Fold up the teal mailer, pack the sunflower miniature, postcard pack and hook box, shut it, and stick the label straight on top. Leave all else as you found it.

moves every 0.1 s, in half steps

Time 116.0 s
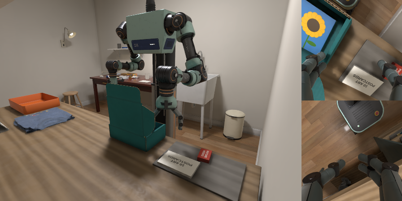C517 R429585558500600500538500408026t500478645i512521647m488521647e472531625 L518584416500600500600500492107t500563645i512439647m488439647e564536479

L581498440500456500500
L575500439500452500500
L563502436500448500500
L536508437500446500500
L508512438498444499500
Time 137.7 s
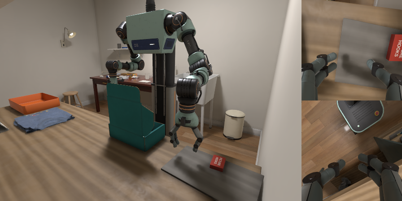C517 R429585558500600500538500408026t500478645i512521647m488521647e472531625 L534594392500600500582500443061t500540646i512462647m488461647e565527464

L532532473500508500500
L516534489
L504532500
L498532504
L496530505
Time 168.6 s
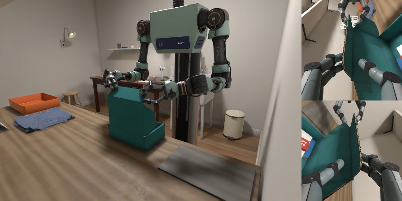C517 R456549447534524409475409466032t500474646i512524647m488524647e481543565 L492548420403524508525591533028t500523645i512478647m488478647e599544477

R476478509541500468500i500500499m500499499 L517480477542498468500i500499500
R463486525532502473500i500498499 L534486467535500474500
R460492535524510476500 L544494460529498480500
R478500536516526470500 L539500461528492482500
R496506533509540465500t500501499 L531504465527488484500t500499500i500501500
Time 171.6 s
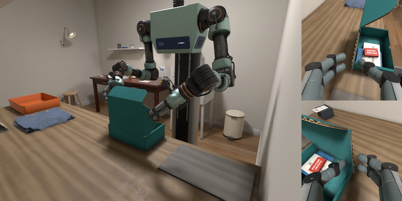C517 R448563454491562422401499511024t500479646i512520647m488520647e501544561 L501562401430564532544503590024t500521645i512480646m488480647e587536448

R499496487497502501500t500505500i500494500m500494500 L491498516t500495500i500505500
R503496499497502501500t500505500i500494500 L500496509501500503500t500495500m500506500
R504498502497502501500t500505500i500494500m500494500 L502496505501498503500t500495500i500505500m500506500
R504500502497502501500t500505500i500494500m500494500 Lt500495500i500505500m500506500
R502500501498502499500t500505500i500494500m500494500 L500500504502498501500t500495500i500505500m500506500
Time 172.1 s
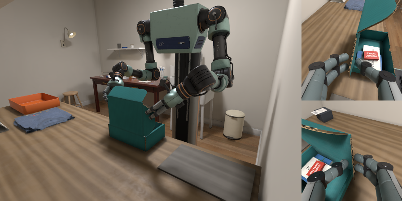C517 R448563452489561421401498513009t500486646i512512647m488512647e503544559 L500562403429562532543503590010t500514645i512486647m488487647e587537449

R502498501498502499500t500505500i500494500m500494500 L502500505501496503500t500495500i500505500m500506500
R504498500496504500500t500505500i500494500m500494500 L504498511500490504500t500495500i500505500m500506500
R508498501493504501500t500505500i500495499 L506498516502480505500t500495500i500505500m500501499
R511498500493504501500t500502499i500497498m500498499 L510500526503466508500t500500499i500505500
R512500499491504500500t500507496i500493496m500495497 L510502533504456511500t500497499i500502499m500506498
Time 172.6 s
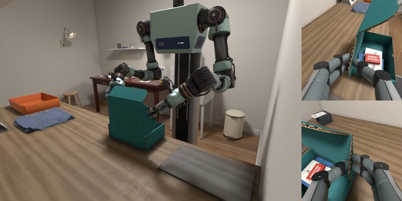C517 R449563452486557419401499516000t500490646i512508648m488507648e507544560 L501562406422559521528503596001t500508646i512492647m488489647e594540457

R512500497487500499500t500511494i500489495m500492496 L505502537503452512500t500493496i500505497m500511496
R512498499485496495500t500513493i500487494m500491495 L501500538501450512500t500488495i500507496m500514495
R510500498485496495500t500512494i500485494m500492497 L492500538501452513500t500488495i500508496m500515494
R511502496486498498500i500486494m500493497 L485498539501450513500t500490495
R514500493487500499500 L479498537499450513500t500492497i500510496m500517493
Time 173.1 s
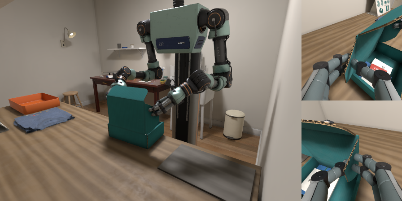C517 R451563451487547413401503516002t500491645i512513649m488507647e509543563 L501563414415550484483503598000t500505643i512491646m488489648e601544485

R517500490489500500500i500483493m500491496 L475498533500452515500t500494497i500512495
R516500489487496499500i500481492 L472500525505470519500i500514494m500514494
R513502490488492497500 L471500520510488522500t500490495i500513495m500510496
R512502492493492497500t500511495i500481493m500489496 L479502513509500515500t500488494i500514495m500511495
hold
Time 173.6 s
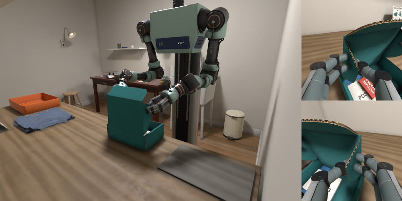C517 R453563449487539409401505516005t500492645i512516649m488511647e511543564 L496562419415538463458494591003t500507645i512485648m488489648e591542506

hold
L490498509
R511500496498494499500
R514506502495492502500 L494504515496504505500
R518512508491494505500 L497510523492502508500
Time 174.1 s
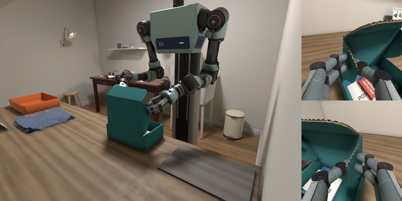C517 R453563450487537408401504516005t500492645i512518650m488512648e511542565 L497563419415537462457495590003t500507645i512485648m488489648e591542507

R522516514490498507500 L499512526492504508500
R526516516491500511500 L501512527491504509500
R529524519488498512500 L504520530486506511500
R530532522484494512500 L508528536481506513500
R530538522484494512500t500510495i500477492m500484494 L510534537481508513500
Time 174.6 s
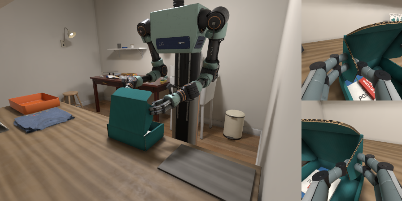C517 R457567455480524405402495520005t500493645i512519650m488512648e518539572 L500566425413523456456503590003t500506645i512485648m488488648e595539515

R527542518484496512500 L507538534484508512500
R524542515486498511500 L505538528484506511500
R520544513486500511500 L502540525484504511500
R517544510486504511500 L502540521484500511500
R515546511486506511500 L503542519483494508500
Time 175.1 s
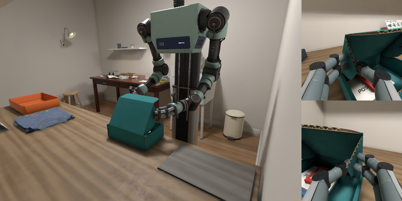C517 R462576461473505404404487526004t500493645i512518650m488510648e521538574 L504575432412505452453512588003t500506644i512485648m488488648e598538517

R509550510485502513500 L502546516483492510500
R503554512483500514500 L506552511479490513500
R500540511488498512500 L505538504485490509500
R498518504t500511494i500482493m500490495 L500516500t500491495i500512496m500511495
L496502498498500499500t500496498i500503499m500504499
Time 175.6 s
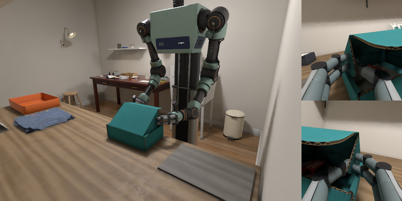C517 R462585464471490405407482531001t500492645i512513649m488507647e515541571 L507584434417491444444518581000t500507645i512488647m488491647e595539514

L498500499t500501500i500498500m500499500
L498500499500502500500t500501500i500496500m500497500
Rt500512494i500485494m500491496 L501500498t500503500i500496500m500496500
Lt500504500i500495500m500496500
Lt500511500i500490500m500490499
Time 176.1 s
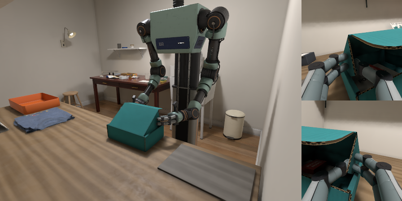C517 R462585464471491405406482530000t500492645i512513649m488507647e515541571 L507584433417491445444519581008t500510645i512483647m488486648e595539513

Lt500511501i500492500
L502498501500502500500i500497499m500495499
R502500501500500500500i500488496 L516496518500512500500i500502499
L536496538500524500500t500502500
L550496540500534500500m500501500
